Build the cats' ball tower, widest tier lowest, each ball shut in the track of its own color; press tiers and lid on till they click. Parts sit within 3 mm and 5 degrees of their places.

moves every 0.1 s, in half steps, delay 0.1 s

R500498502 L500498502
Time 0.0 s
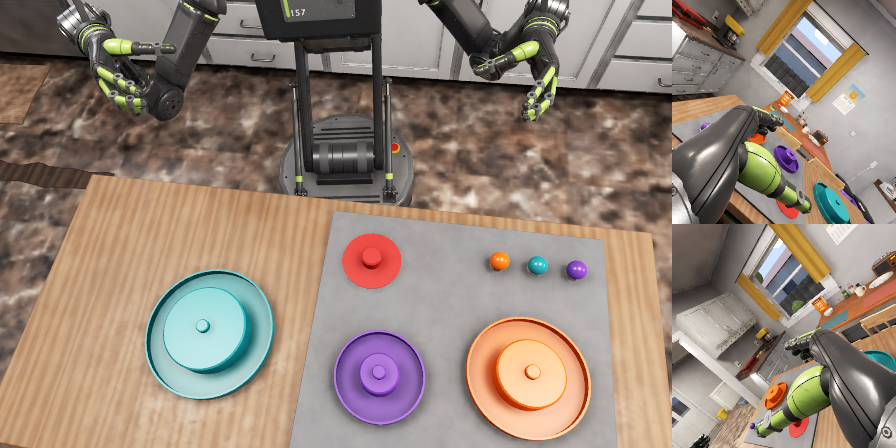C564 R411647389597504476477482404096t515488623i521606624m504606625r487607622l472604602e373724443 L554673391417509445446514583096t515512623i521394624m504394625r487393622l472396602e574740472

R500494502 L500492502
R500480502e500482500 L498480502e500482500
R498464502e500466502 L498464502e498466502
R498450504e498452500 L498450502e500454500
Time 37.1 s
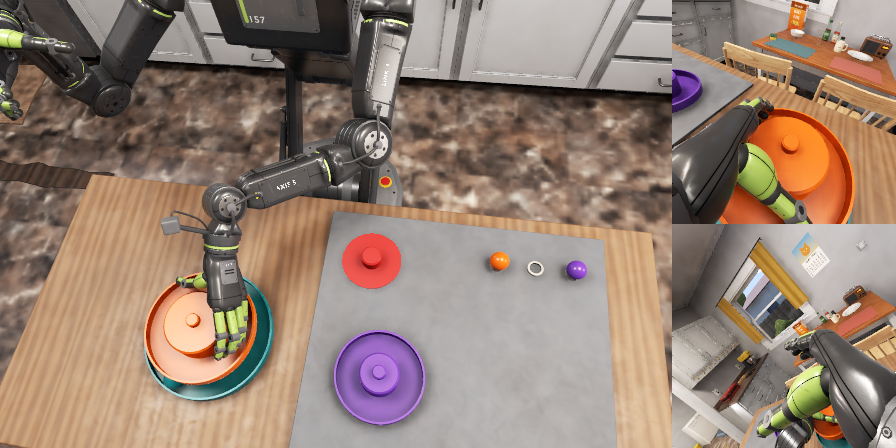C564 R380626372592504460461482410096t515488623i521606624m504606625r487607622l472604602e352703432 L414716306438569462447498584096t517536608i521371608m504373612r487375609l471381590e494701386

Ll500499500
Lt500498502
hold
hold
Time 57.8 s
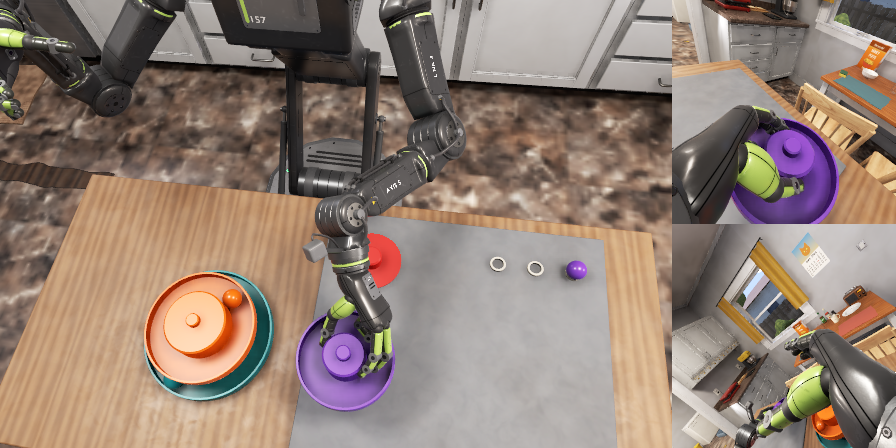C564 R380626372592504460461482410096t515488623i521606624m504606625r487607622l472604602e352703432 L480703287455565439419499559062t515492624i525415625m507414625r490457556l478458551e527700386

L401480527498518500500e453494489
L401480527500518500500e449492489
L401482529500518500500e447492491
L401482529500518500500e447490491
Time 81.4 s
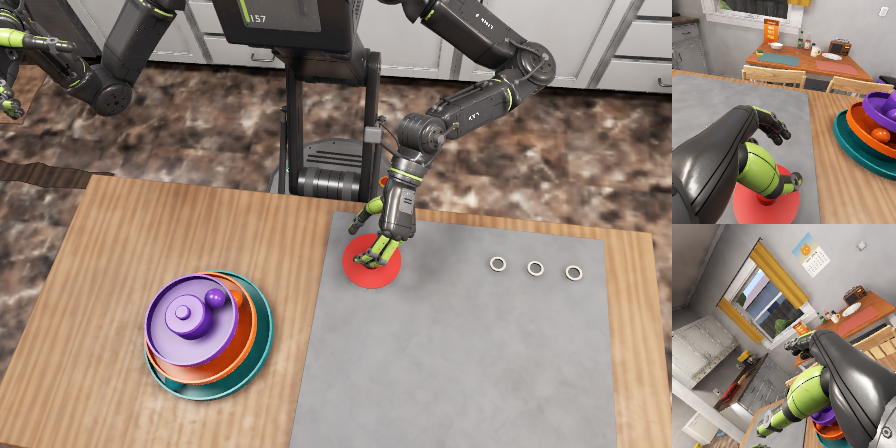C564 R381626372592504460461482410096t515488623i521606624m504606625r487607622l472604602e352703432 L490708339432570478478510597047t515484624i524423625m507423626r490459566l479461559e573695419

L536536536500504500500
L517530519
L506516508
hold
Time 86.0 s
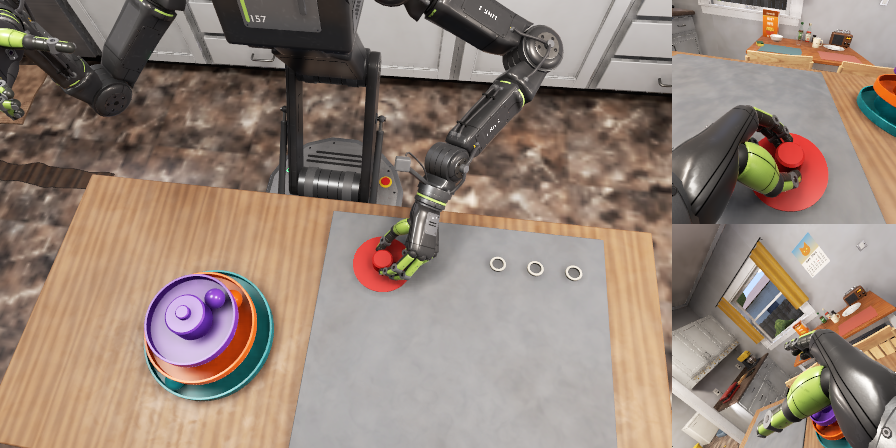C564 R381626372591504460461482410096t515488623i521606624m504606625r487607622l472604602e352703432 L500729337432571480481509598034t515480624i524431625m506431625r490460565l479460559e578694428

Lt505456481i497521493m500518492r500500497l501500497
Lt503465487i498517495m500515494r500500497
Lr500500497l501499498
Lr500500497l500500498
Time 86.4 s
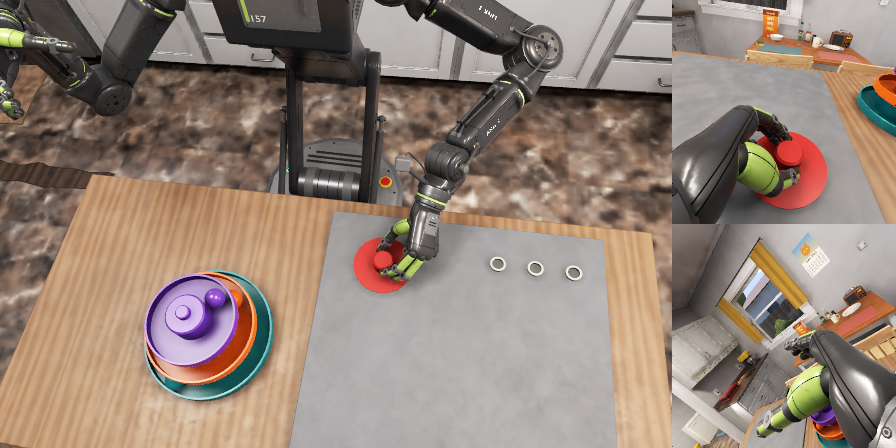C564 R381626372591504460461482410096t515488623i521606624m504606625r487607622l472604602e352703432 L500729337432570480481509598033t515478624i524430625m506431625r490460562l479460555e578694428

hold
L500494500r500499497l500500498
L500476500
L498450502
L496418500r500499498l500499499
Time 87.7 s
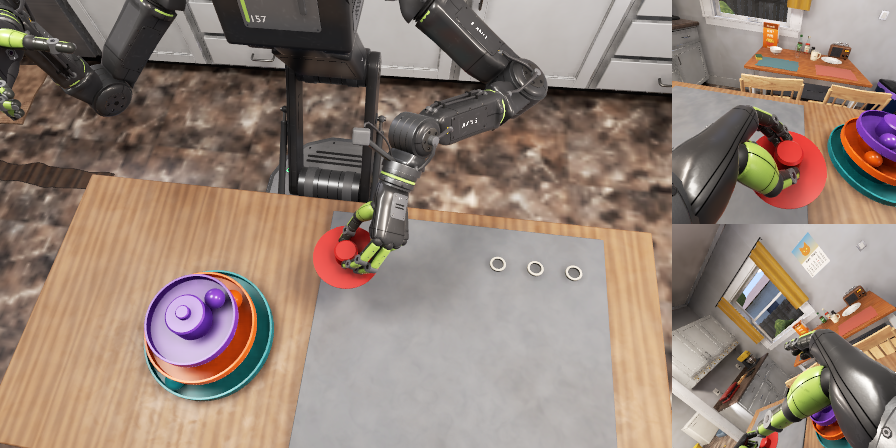C564 R381626371591504460461482410096t515488623i521606624m504606625r487607622l472604602e352703432 L482696327433570477476509597032t515477624i524430625m507430625r490457556l478458551e564695405

L396476468498492500500t505457480i497523492m499520491
L396476470498490500500t506452476i497525491m499522490
L396478470500490500500
L396478470500490500500
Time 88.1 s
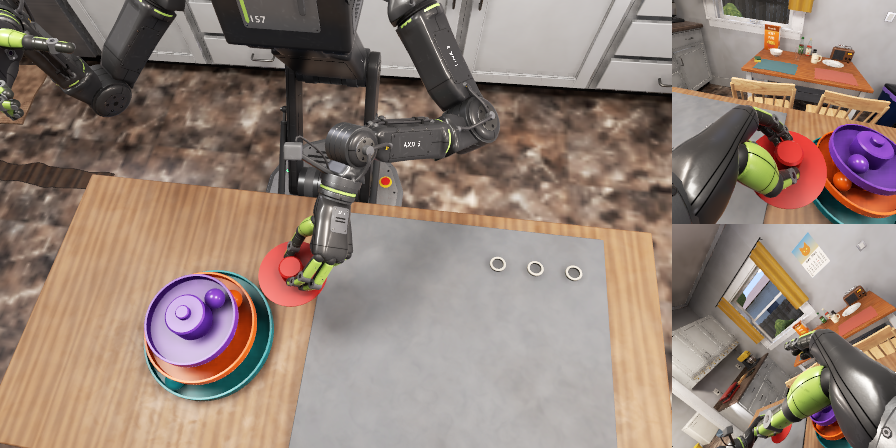C564 R380626372591504460461482410096t515488623i521606624m504606625r487607622l472604602e352703432 L459692319434570472470509595032t515477624i524430625m507430625r490457556l478458551e541699390

L396476472498490500500e394476458
L398476474498490500500e396470466
L398478474498490500500e394466474
L400486473500490500500
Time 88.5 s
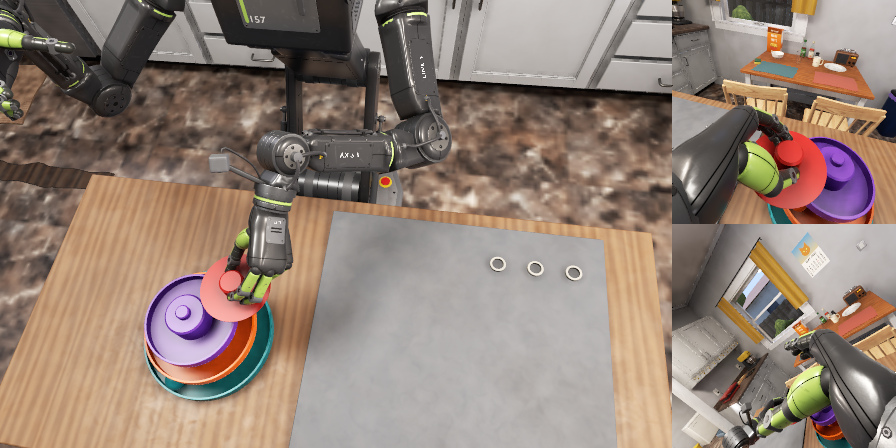C564 R380626372591504460461482410096t515488623i521606624m504606625r487607622l472604602e352703432 L437687312437570468463509593032t515477624i524430625m507430625r490457556l478458551e518694380

L408494475500490500500
L433510482
L459520488498496500500
L486518495
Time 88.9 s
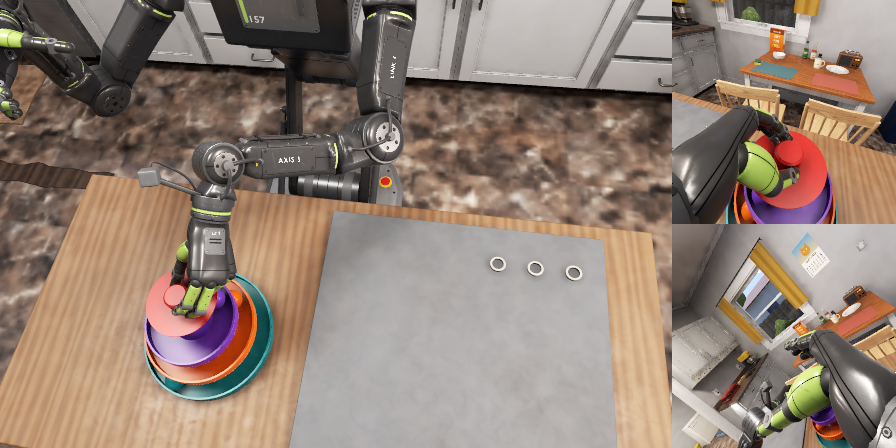C564 R380626372591504460461482410096t515488623i521606624m504606625r487607622l472604602e352703432 L416686307439571465458509590032t515477624i524430625m507430625r490457556l478458551e498688379

Lt506455478i496524491m498521491
Lt505462484i497520493m498517493
Lt504466487i498518495m498515495
hold
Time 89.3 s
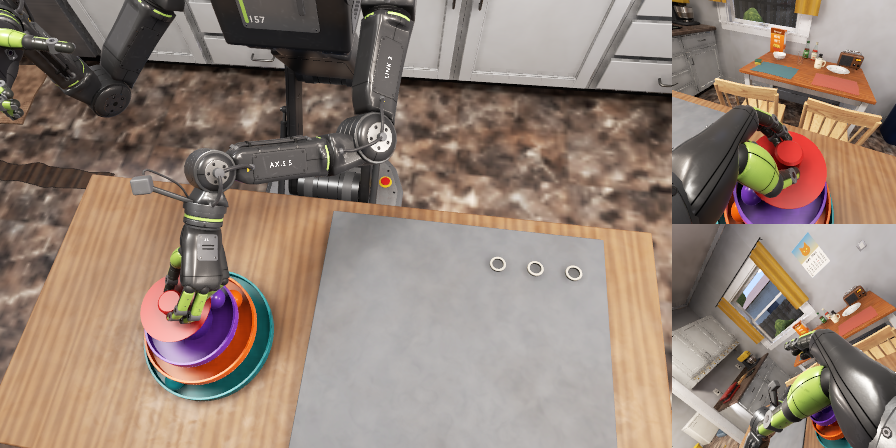C564 R380626372591504460461482410096t515488623i521606624m504606625r487607622l472604602e352703432 L414689306439571464457509590032t515477624i523430625m506431625r490457556l478458551e495688379

Lt504465487
L504502500500500502500
L508508496502498504500
L510514493
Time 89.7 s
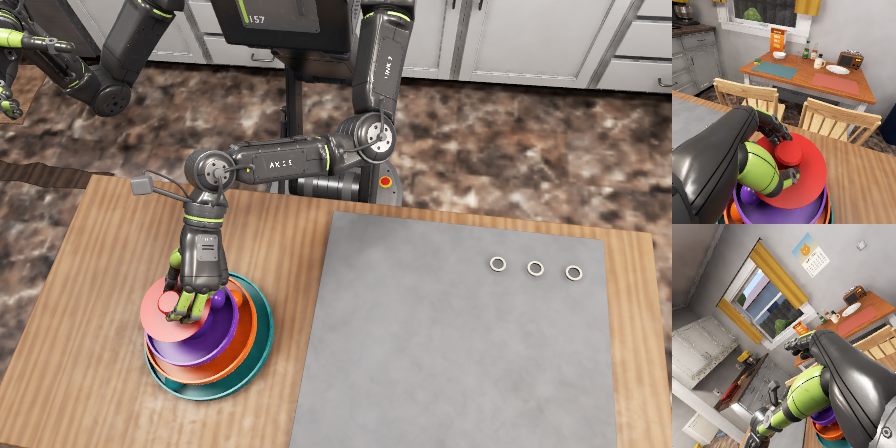C564 R380626372591504460461482410096t515488623i521606624m504606625r487607622l472604602e352703432 L414689306439570464457509590033t515477624i524429625m505430625r490457556l478458551e495689379

L508514498
L506514500
L502514502
L502516502
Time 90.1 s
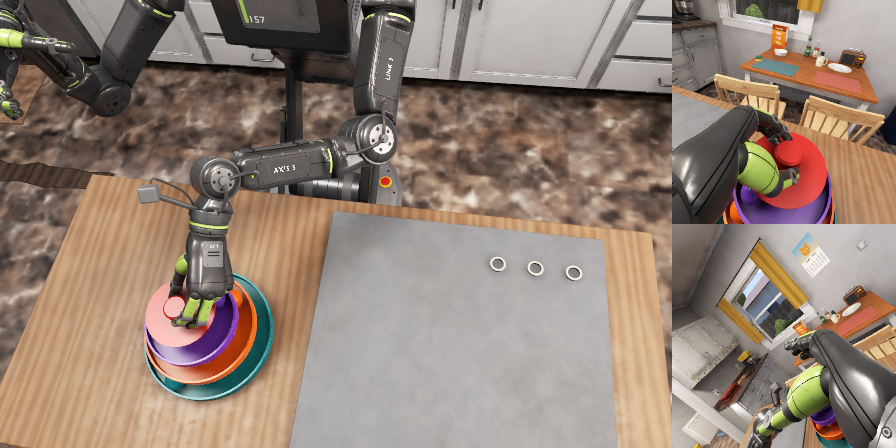C564 R380626372591504460461482410096t515488623i521606624m504606625r487607622l472604602e352703432 L415693305438570464456508589033t515478624i524429625m505430625r490457556l478458551e496690380

L502518502t504463485i497520493m500516494
L502512502t504464486i497520494
Lt504463485
L502504500t504459482i497522493m500518493
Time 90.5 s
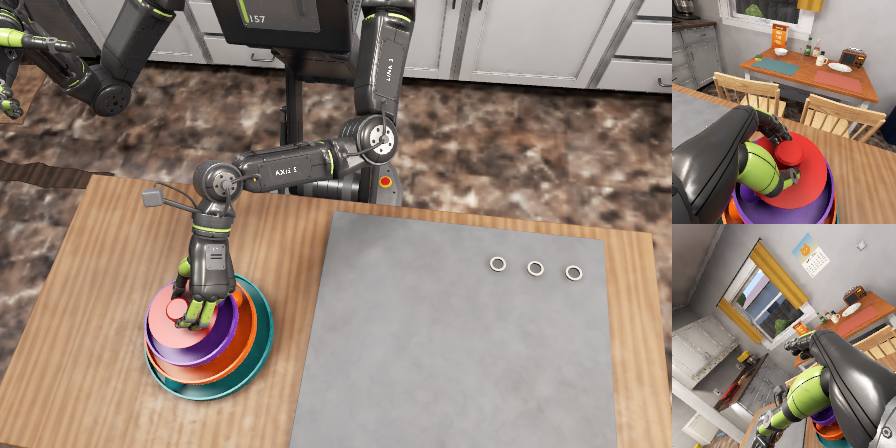C564 R380626372591504460461482410096t515488623i521606624m504606625r487607622l472604602e352703432 L415695305438570463456508589033t516478624i524429625m506431625r490457556l478458551e496692381

Lt505454478i497525491m499521492
Lt505452476i497526490m499522491
L504508500
L504514502
L504522502e504504500
L504530500
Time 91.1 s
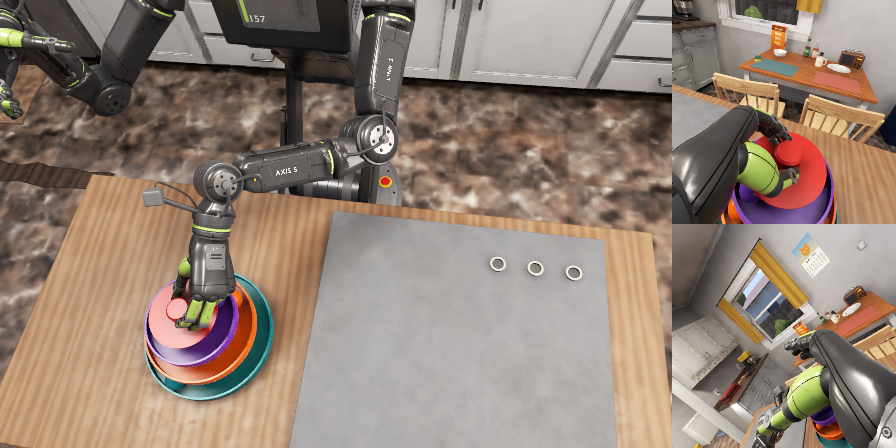C564 R380626372591504460461482410096t515488623i521606624m504606625r487607622l472604602e352703432 L415695305438569463456509590032t515477624i523430625m505431625r490457556l478458551e496692381

L504536500
L504542500i498525491m499523490
L502544498
L504544498
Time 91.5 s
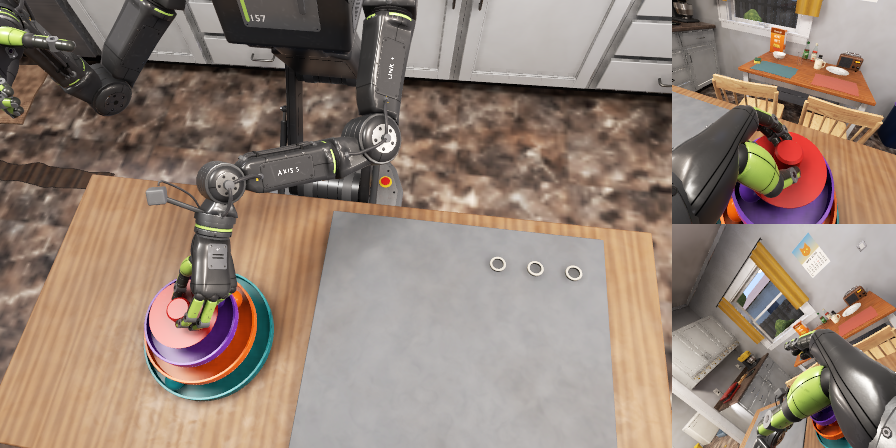C564 R380626372591504460461482410096t515488623i521606624m504606625r487607622l472604602e352703432 L415696305437568462457510590032t516477624i524429625m506430624r490457556l478458551e497693381

L504536498
L504520498
L504506498
L504490498
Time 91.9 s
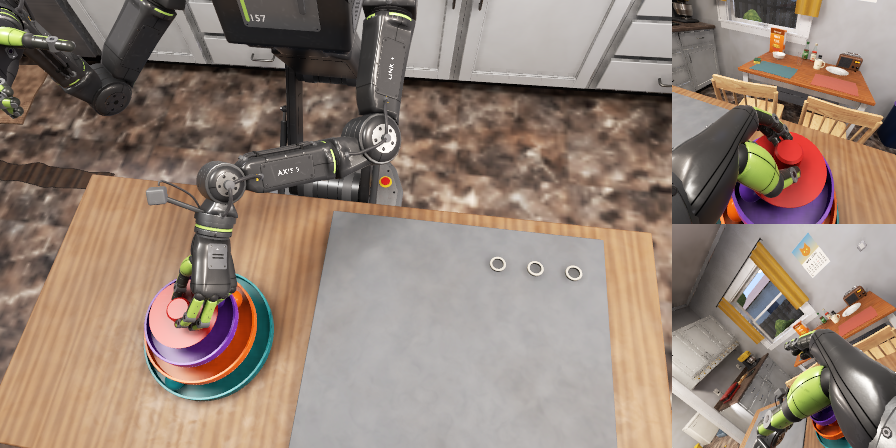C564 R380626372591504460461482410096t515488623i521606624m504606625r487607622l472604602e352703432 L415696305438569462457510590032t516477624i525429625m506430624r490457556l478458551e497693381

L504484500
hold
hold
L502488506
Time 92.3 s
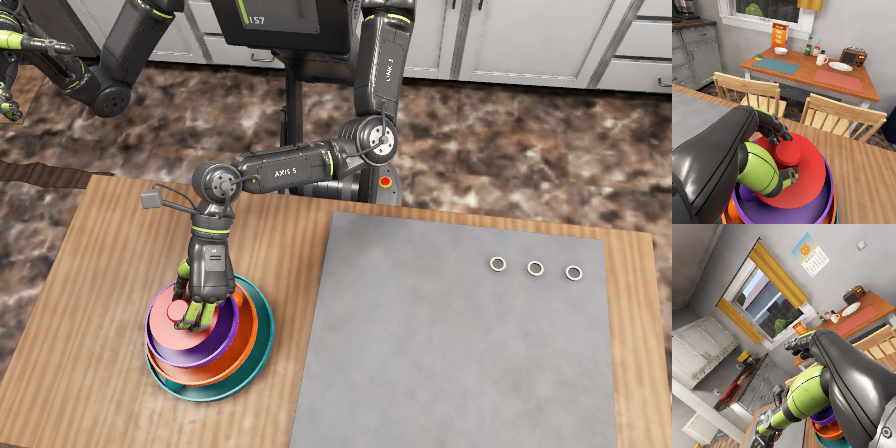C564 R380627371591504460461483410096t515488623i521606624m504606625r487607622l472604602e352703432 L415695304439570464456508590032t514477624i524429625m504430624r490457556l478458551e496691380

hold
hold
hold
Lt508453476
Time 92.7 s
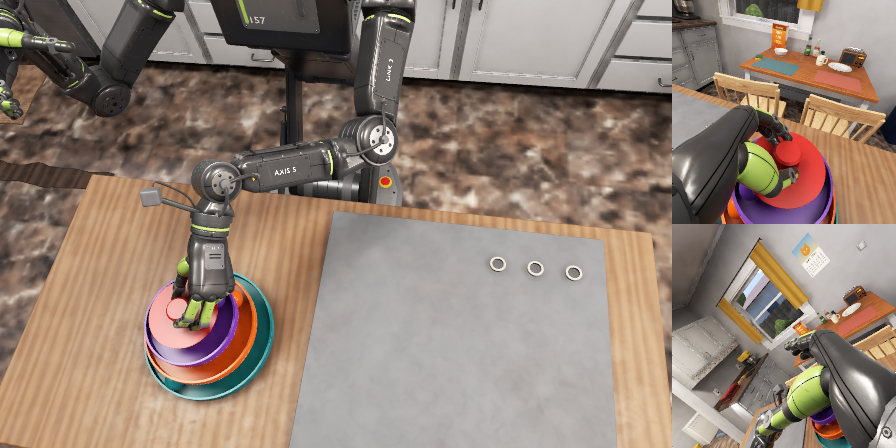C564 R380626372591504460461482410096t515488623i521606624m504606625r487607622l472604602e352703432 L415695305439570464456508589032t514477624i524429625m504430624r490457556l478458551e496691380

L504498502
L504508504
L504512504
hold
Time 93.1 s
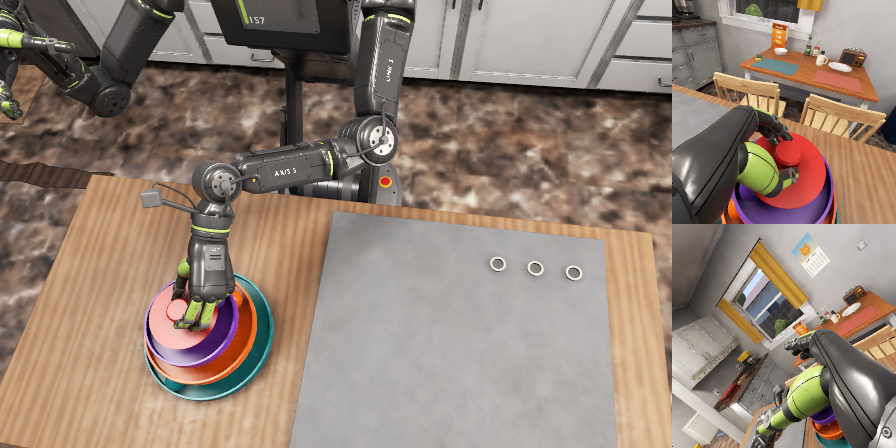C564 R380626372591504460461482410096t515488623i521606624m504606625r487607622l472604602e352703432 L415695305438570464456508590032t514477624i524430625m504430624r490457556l478458551e496692380

hold
hold
Lt504474492i498513497m501512496
Lt500499500i500500501m500501500
Lt500502500i500498500m500498500
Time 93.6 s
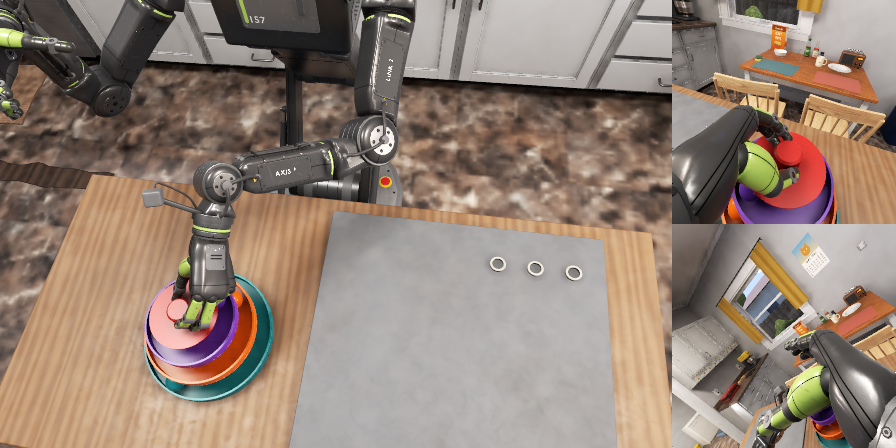C564 R380626372591504460461482410096t515488623i521606624m504606625r487607622l472604602e352703432 L415696305438570463456508589032t515477624i525429625m505430624r490457556l478458551e496692381

Lt499503499i500496499m499496500
Lt500511499i500490499m499489500r500501502l500501501
Lt500514500i499486500m500483501r501504503l500500503
Lt500508501i499493501m501481502r500501505l500501503
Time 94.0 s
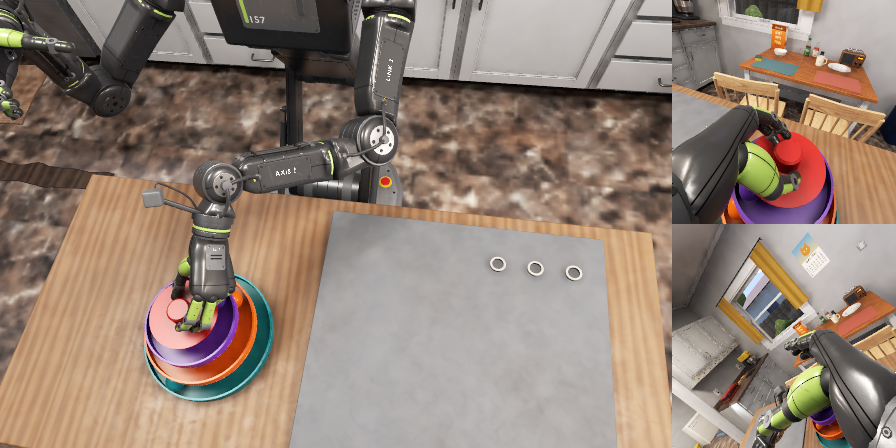C564 R380626372591504460461482410096t515488623i521606624m504606625r487607622l472604602e352703432 L415696305438570463456508589048t515485623i525421625m504425623r490458557l478459552e496692381

Li499500500m502485501r500501504l501502506
Lt500498500i500503500m502491500r500499505
Lt499498500m501502500r500501506l501501505
Lm500510500
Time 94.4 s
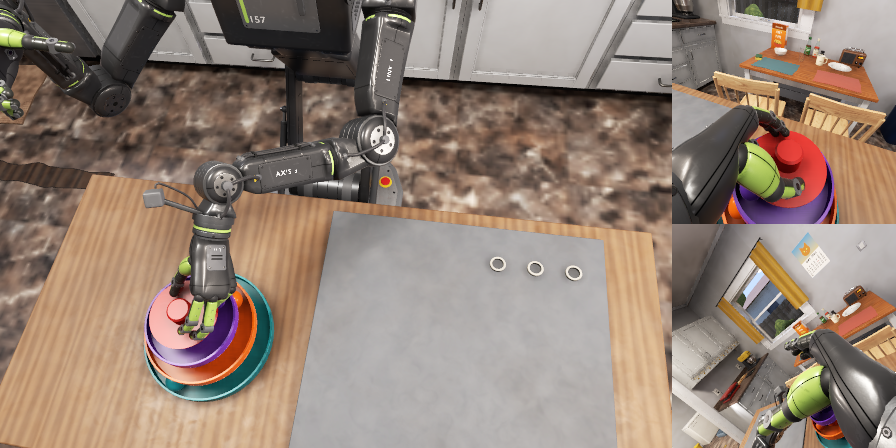C564 R380626372591504460461482410096t515488623i521606624m504606625r487607622l472604602e352703432 L415696305438570464456508590064t516491624i524418625m507406625r490459563l478461558e496692381

Lt499489500i500505500m499504500r500500501l500500501
Lt500477497i499510499m499507499r500500497l500500497
L502492500t500482498i499507500m500504500r500500498l500500498
L502474502t500502501i500495501m500499501
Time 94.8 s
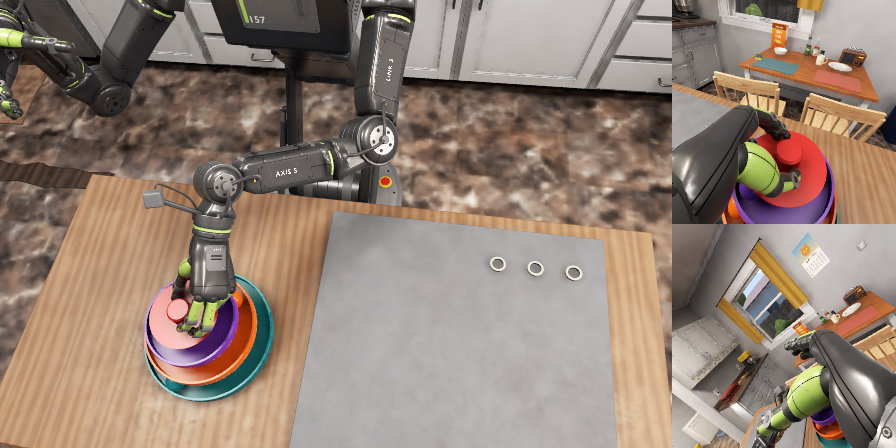C564 R380626372591504460461482410096t515488623i521606624m504606625r487607622l472604602e352703432 L415696305438570464456508590043t516478623i523425625m506414624r490460564l478461558e496692381

L513454513500500504500t500519502i501484501m500492501r500500502l500500502e510484491
L528444537500504508500t500523501i501482500m500490500
L541450558501506512500
L550460573501506514500m500497500
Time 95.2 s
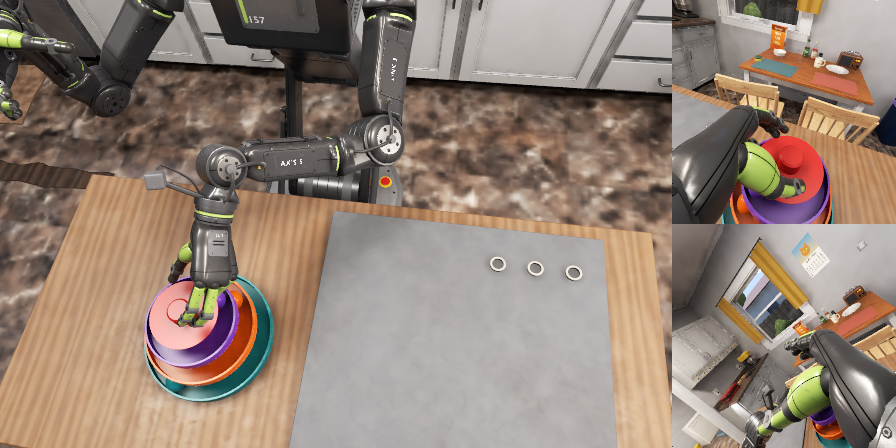C564 R380626372591504460461482410096t515488623i521606624m504606625r487607622l472604602e352703432 L419687310435568465457506590073t515496625i524408626m506408625r490460565l478461559e499691379

L552470579501506516500l501500500
L553476581501508516500e563534517
L546480572501508514500e555526517
L537486554501506512500e541520514
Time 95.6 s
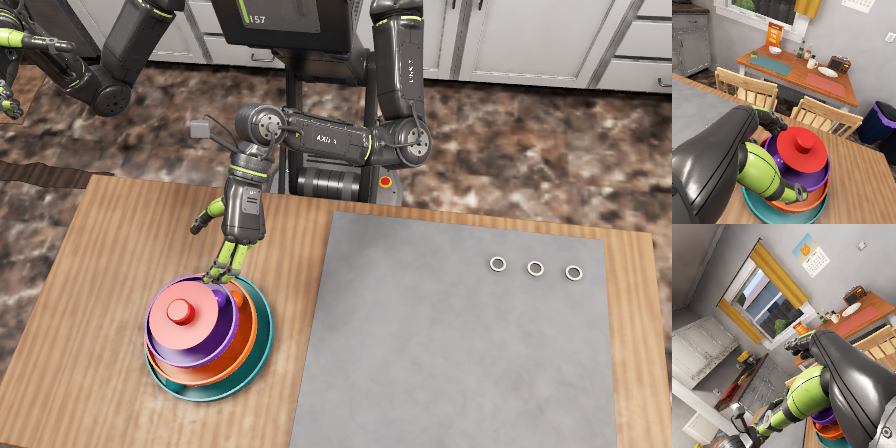C564 R380626372592504460461482410096t515488623i521606624m504606625r487607622l472604602e352703432 L429681326427560468461501592080t515501625i524406626m506406625r490460566l479461559e512698382

L524492535
L511496515
hold
hold
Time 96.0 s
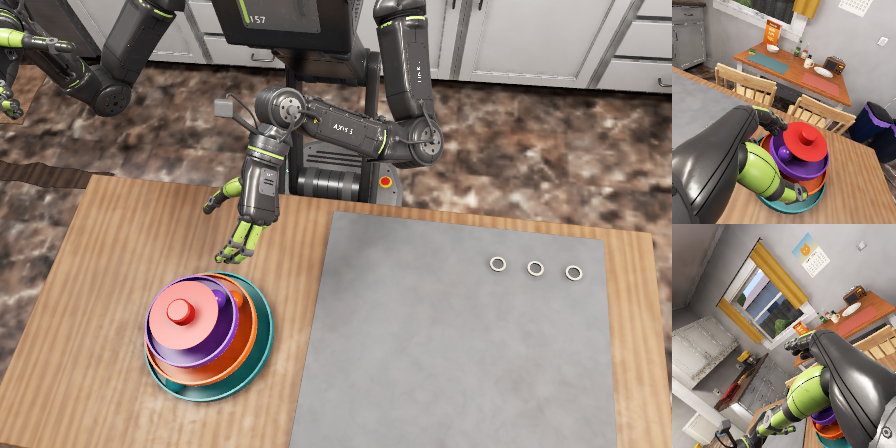C564 R380626372592504460461482410096t515488623i521606624m504606625r487607622l472604602e352703432 L433679332424557469462500593080t515501625i524406626m506406625r490460566l479461559e518701384

hold
L504498504500500502500
hold
L502498502
hold
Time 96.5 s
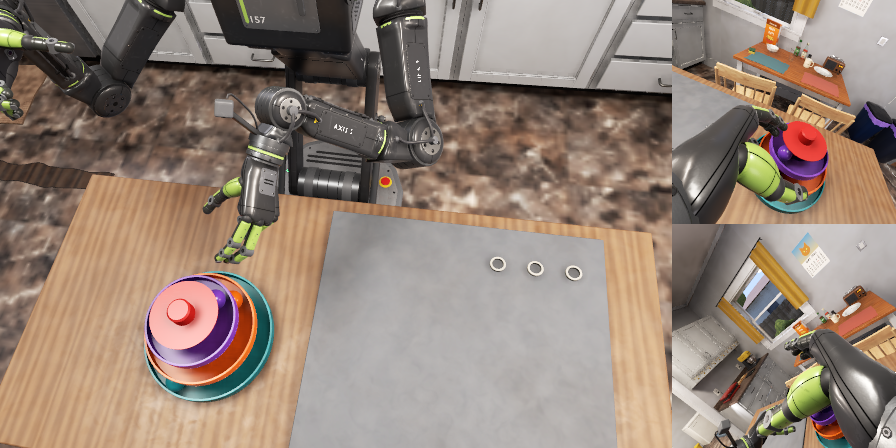C564 R380626372591504460461482410096t515488623i521606624m504606625r487607622l472604602e352703432 L433679332423556469462499593080t515501625i524406626m506406625r490460566l479461559e518701384

hold
hold
hold
hold
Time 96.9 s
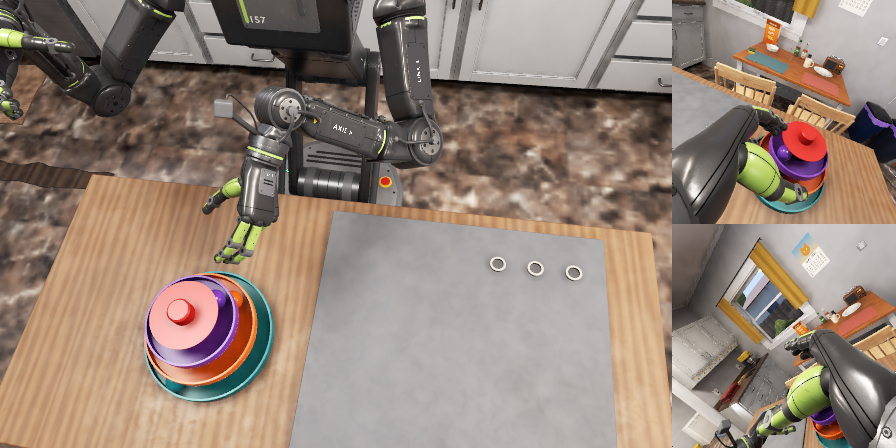C564 R380626372591504460461482410096t515488623i521606624m504606625r487607622l472604602e352703432 L433679332423557469462499593080t515501625i524406626m506406625r490460566l479461559e518701384

hold
hold
hold
hold
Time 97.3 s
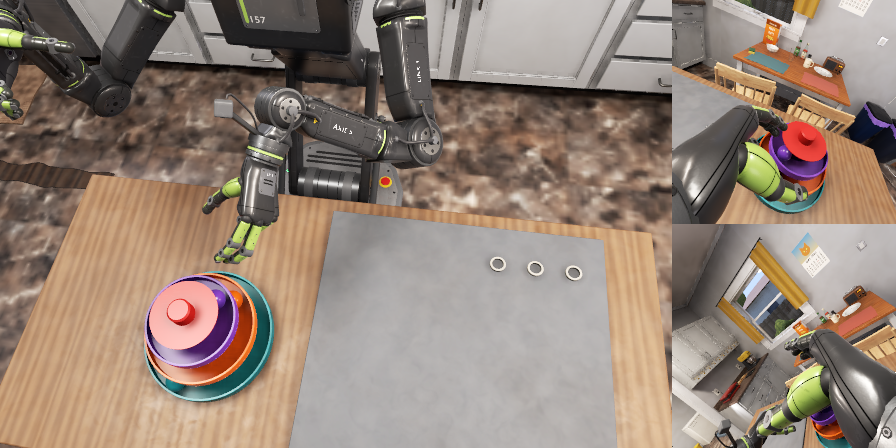C564 R380626372591504460461482410096t515488623i521606624m504606625r487607622l472604602e352703432 L433679332423556469462499593080t515501625i524406626m506406625r490460566l479461559e518701384

done
